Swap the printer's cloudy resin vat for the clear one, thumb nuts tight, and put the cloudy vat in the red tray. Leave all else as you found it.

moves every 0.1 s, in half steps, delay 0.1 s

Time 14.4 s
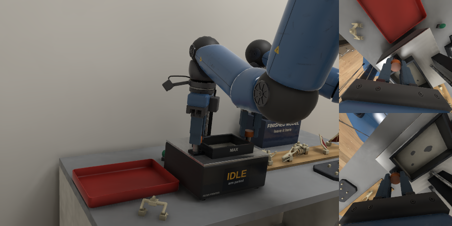C514 R563566481500600500400500493026e627520435 L523566460500600500521500598026e548518384

R500500500500392500500 L501498498500392500500
R500500500498392499500 L501498498500392500500
R498500499498392499500 L501498498501392498500
R498500499500392500500 L501498498501392498500
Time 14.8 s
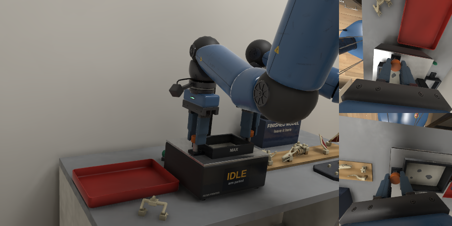C514 R563566481500600500437500422027e627520435 L523566460499600500443500582026e548518384

R498500499500392500500 L501498498501392498500
R498500499500392500500 L501498498501392498500
R498500499500392500500 L501498498501390498500
R498500499500394500500 L501498498501392498500
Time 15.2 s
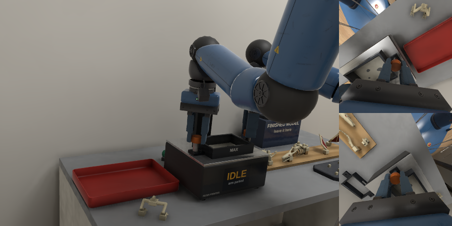C514 R563566481500600500514500401026e627520435 L523566460500600500401500514026e548518384

R498500499500392500500 L501498498500392500500
R498500499498392499500 L501498498500392500500
R498500499498392499500 L501498498501392498500
R498500499500392500500 L501498498501392498500
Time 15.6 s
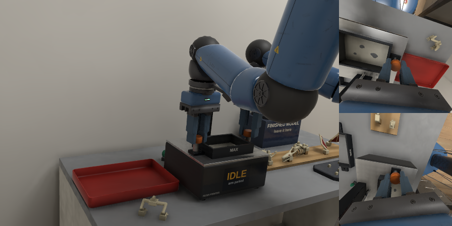C514 R563566481500600500582500443027e627520435 L523566460500600500422500437026e548518384

R498500499500392500500 L501498498500392500500
R498500499500392500500 L501498498500390500500
R500500497500392500500 L501498498501390498500
R500500497500400500514 L501498498500400500514
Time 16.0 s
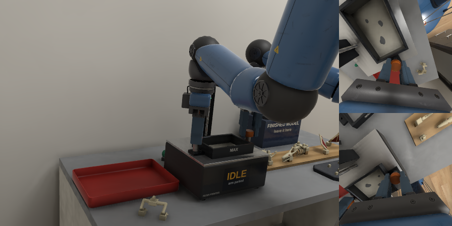C514 R563566481500600500595500532026e627520435 L523566460500600500504500400026e548518384

R500500497500440500500 L501498498500438500500
R500500497500480500500
hold
hold
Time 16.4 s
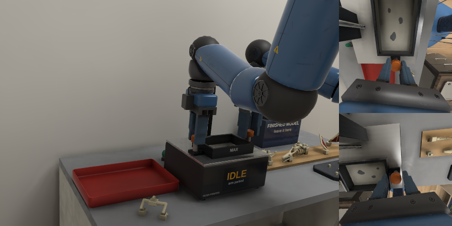C514 R562566481500600500583500556040e627520435 L523566460500600500531500405040e548518384

L500500500
hold
hold
hold
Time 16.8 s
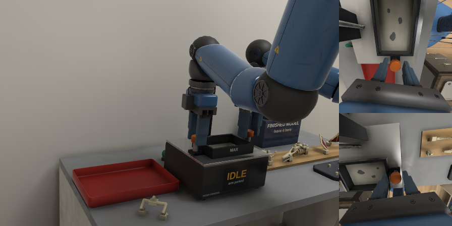C514 R562566481500600500583500556040e627520435 L523566460500600500531500405040e548518384

R500500500500544500500 L500498500500546500500
R500500500500590500500 L500498500500592500500
R500498500500606500500 L500500500500606500500
R500498500500608500500 L500500500500606500500
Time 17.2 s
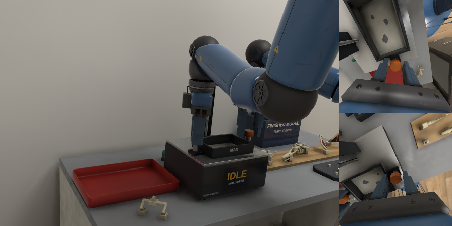C514 R562566481500600500599500515040e627520435 L523566460500600500487500401040e548518384

R500500500500608500500 L501500498500608500500
R500500500500608500500 L501500498500608500500
R500500500500608500500 L500500500500608500500
R500500500500608500500 L500498500500608500500
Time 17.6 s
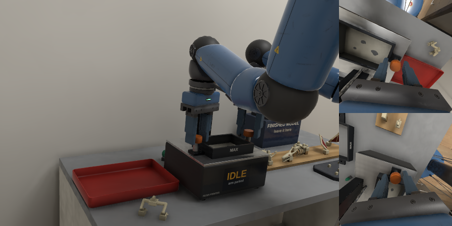C514 R562566481500600500572500430040e627520435 L523566460500600500413500450040e548518384

R500500500500608500500 L500498500500606500500
R500498500500606500500 L500500500500606500500
R500498500500606500500 L500500500500608500500
R500500500500608500500 L500500500500608500500
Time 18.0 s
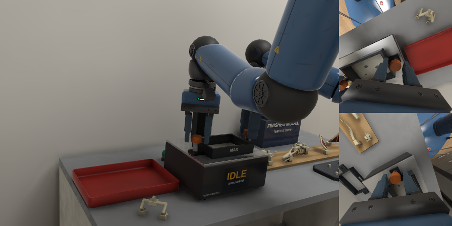C514 R562566481500600500508500400040e627520435 L523566460500600500402500520040e548518384

R500500500500608500500 L500500500500608500500
R500500500500608500500 L500500500502608501500
R500500500500608500500 L500498500502608501500
R500498500500606500500 L501498498499606502500
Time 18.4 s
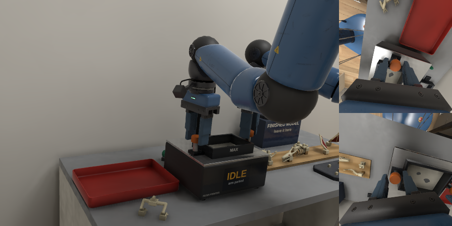C514 R562566481500600500432500426040e627520435 L523566460500600501448499585040e548518384

R500498500500608500500 L501500498499606502500
R500500500500608500500 L502500501500608500500
R500500500500606500500 L500500500500608500500
R500498500500608500500 L500498500500608500500
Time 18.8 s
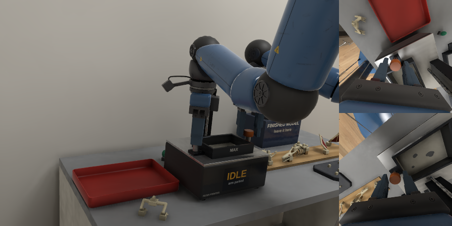C514 R562566481501600500400501509040e626520436 L523566460500600500537500593040e548518384

R500498500500608500500 L500500500500608500500
R500500500502600501500 L500500500500600500500
R502500501502562501500 L500500500500562500500
R501500498500520500500
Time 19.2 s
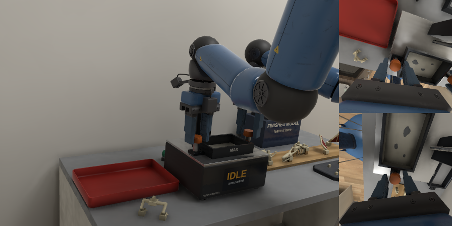C514 R562566481500600500427500568040e627520435 L523566460500600500585500552040e548518384

hold
R500500500500500500460 L501498498500500500460
hold
L500500500
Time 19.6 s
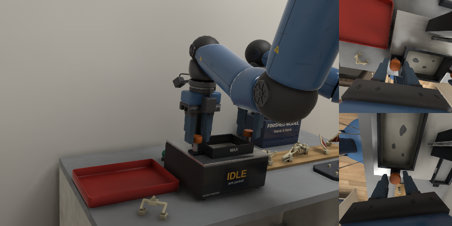C514 R562566481500600500429500571040e627520435 L523566460500600500587500549040e548518384

hold
hold
hold
R499498502500492500500 L502500501500492500500
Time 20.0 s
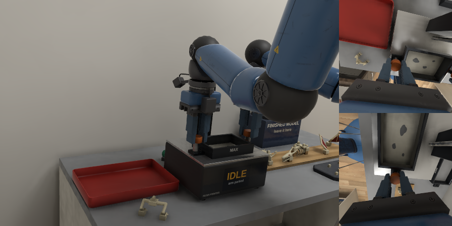C514 R563566481501600500429501571026e627520435 L523566460500600500587500549026e548518384

R499498502500454500500 L502500501500454500500
R499498502500414500500 L502500501500414500500
R499498502500396500500 L502500501500396500500
R499498502499392502500 L502500501500392500500
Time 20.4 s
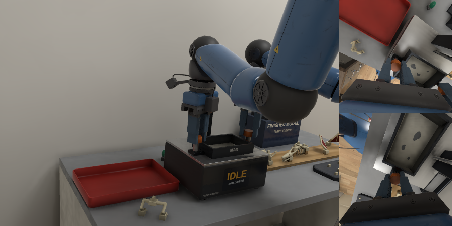C514 R563566481501600500403501524026e627520435 L523566460500600500550500587026e548518384

R499498502499390502500 L502500501500392500500
R499498502500392500500 L502500501500392500500
R499498502500392500500 L502500501500390500500
R499498502500392500500 L502500501500392500500
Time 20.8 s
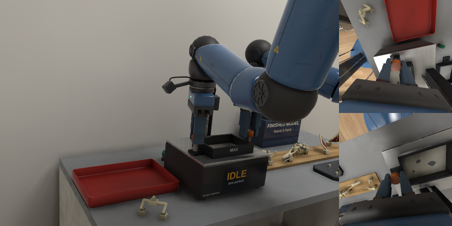C514 R563566481500600500411500455026e627520435 L523566460500600500480500598026e548518385

R499498502500390500500 L502500501500392500500
R499498502500390500500 L502500501500390500500
R499498502500392500500 L502500501500392500500
R499498502500392500500 L503500500500392500500
